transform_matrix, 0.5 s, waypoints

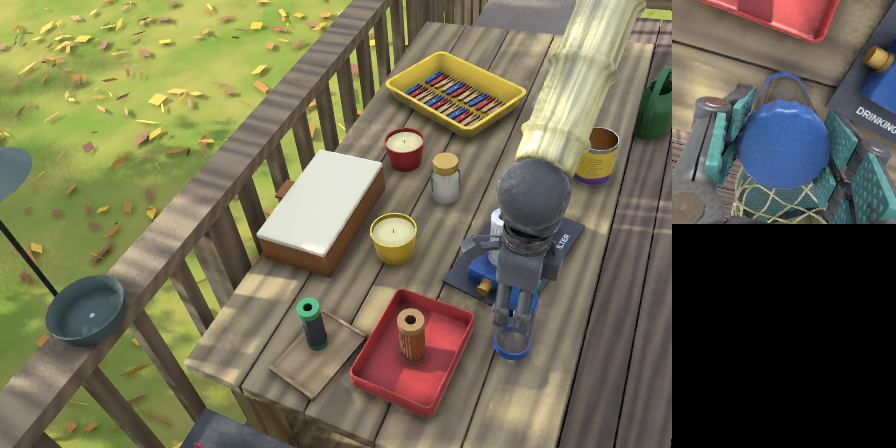R 666 -199 131, 0 0 -100, -57 -82 0, 55. Base. Camera 908 304 889, 0 -70 -71, -98 14 -14
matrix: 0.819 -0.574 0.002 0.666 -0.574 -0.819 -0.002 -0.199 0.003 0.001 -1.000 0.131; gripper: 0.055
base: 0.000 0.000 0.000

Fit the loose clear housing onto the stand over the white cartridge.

matrix: 0.884 -0.467 0.004 0.659 -0.467 -0.884 -0.008 -0.249 0.007 0.005 -1.000 0.251; gripper: 0.046
base: 0.000 0.000 0.001
